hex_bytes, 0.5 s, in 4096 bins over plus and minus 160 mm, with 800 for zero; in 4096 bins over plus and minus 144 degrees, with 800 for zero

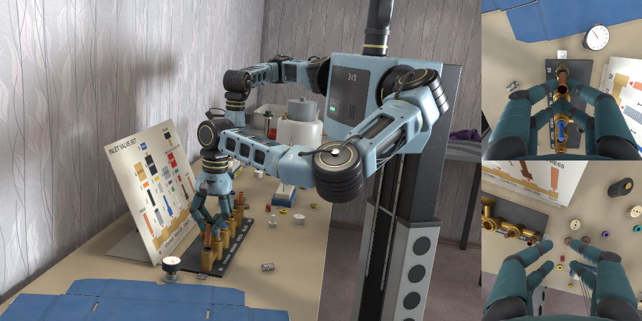R -3 347 1435, 0 100 0, -12 0 99, 23, tips 19 -20 131, 19 20 131, -19 20 131, -19 -20 131. L -39 432 1035, 0 100 0, -97 0 22, 9, tips 19 13 130, 19 -12 131, -19 -6 128, -19 5 129. Base. Camera 1348, 2 25 97, 100 -7 0

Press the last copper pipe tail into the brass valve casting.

800800800800800800C968008008008008008008008008008008008008108058648047FF800FFF800800800800800800800800800800800800800800800
